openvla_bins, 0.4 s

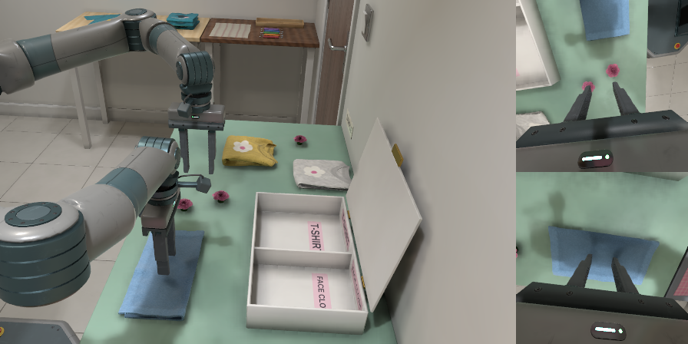R -197 189 965, -4 85 53, -7 53 -85, 48. L -149 -12 1130, -4 85 53, -100 -6 1, 52. Base. Camera 723, 4 -84 -54

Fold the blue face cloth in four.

128 128 128 128 128 128 95 128 127 128 128 128 128 103 128 128 128
